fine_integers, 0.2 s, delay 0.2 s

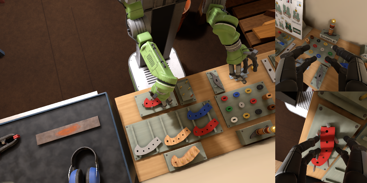R 391 -185 27, -4 -4 -100, 90 43 -5, 65, tips 19 -11 147, 18 69 147, -18 51 147, -18 -8 146. L 460 180 230, 68 36 -64, 47 -88 0, 60, tips 18 38 147, 18 -38 147, -18 -20 147, -18 20 147. Base. Camera 637 -368 1082, -28 8 -96, 30 95 -1
39099,-18470,2670,-16764,-26425,807,6492,1894,-1147,14731,1842,6945,14689,-1842,5129,14697,-1842,-831,14582,45958,18004,23040,-25991,-6429,-12095,5970,1843,3809,14699,1842,-3761,14660,-1842,-1967,14691,-1842,1964,14693,0,0,0

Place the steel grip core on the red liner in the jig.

39937,-19173,7074,-16951,-26409,134,6409,1795,-1145,14631,1842,6968,14672,-1842,5131,14689,-1842,-911,14574,45971,18011,23034,-25980,-6418,-12096,5930,1843,3792,14698,1842,-3724,14696,-1842,-1986,14717,-1842,1983,14719,1,1,1
